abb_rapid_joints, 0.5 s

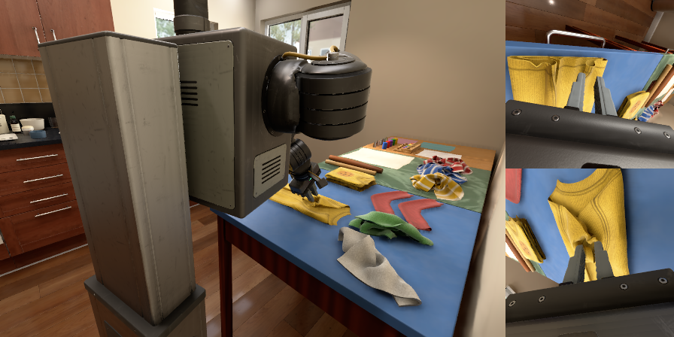R joints 103 -12 -137 132 -78 -36 162, 440 -140 911, 56 -15 -81, -79 20 -58, 16. L joints 87 23 -108 112 -59 -44 67, 559 112 903, 56 -15 -81, 79 -20 58, 16. Torso joints 764. Base. Camera -308 -358 1266, 80 50 -33, 53 -85 2
T_ROB_R: MoveAbsJ [103.4,-11.9,-137.2,132.5,-77.9,-36.3,161.6], vmax, fine, tool0;
T_ROB_R: g_MoveTo 15.9;
T_ROB_L: MoveAbsJ [86.7,23.1,-108.2,112.0,-59.5,-43.6,67.4], vmax, fine, tool0;
T_ROB_L: g_MoveTo 15.5;
Set_torso [764.3];
Set_base [0.0,0.0,0.0];

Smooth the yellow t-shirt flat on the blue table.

T_ROB_R: MoveAbsJ [108.9,7.8,-125.2,126.8,-63.9,-16.3,127.9], vmax, fine, tool0;
T_ROB_L: MoveAbsJ [94.4,18.6,-105.1,104.7,-70.2,-15.6,71.1], vmax, fine, tool0;
Set_base [0.2,0.0,0.0];
